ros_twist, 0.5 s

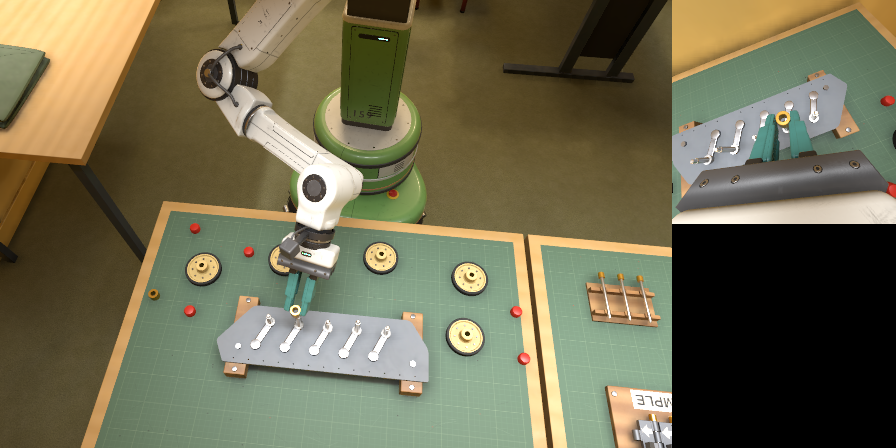R 857 -12 121, 69 -9 -72, -12 -99 0, 19. Base. Camera 1162 107 949, -50 -9 -86, -20 98 1

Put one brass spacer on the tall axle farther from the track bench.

twist: {linear: {x: 0.001, y: 0.003, z: -0.006}, angular: {x: 0.00, y: -0.12, z: 0.17}}
gripper: {position: 0.000}
cmd_vel: {linear: {x: 0.000, y: 0.000}, angular: {z: 0.000}}
